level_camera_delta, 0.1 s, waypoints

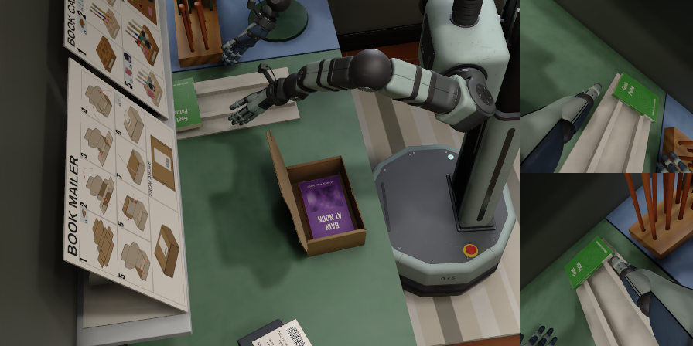R -156 1505 1377, -23 33 -92, -67 63 39, 26, tips 47 87 63, 22 120 81, 4 131 84, -14 122 82. L -141 1506 1270, -44 36 82, 54 -62 56, 25, tips 46 -87 63, 23 -121 81, 4 -129 86, -15 -121 82. Base. Camera 1653, -6 83 55, 100 7 0

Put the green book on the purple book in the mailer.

R430520520497495517499t500499500m500500500r500500500 L440520520498494518501t500500500m500500500r500500500 B500500500
